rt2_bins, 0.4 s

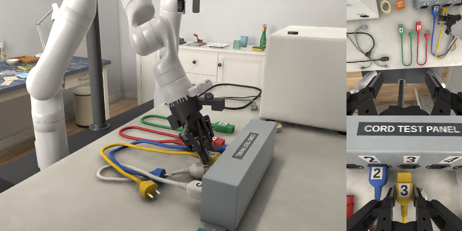R 567 -272 55, 50 3 -87, 7 -100 1, 33. L 375 -29 376, 0 0 -100, 0 -100 0, 85. Camera 868 -933 414, -48 80 -34, 86 52 1

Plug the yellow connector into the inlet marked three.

0 133 122 128 128 128 128 252 128 128 128 128 128 128 0
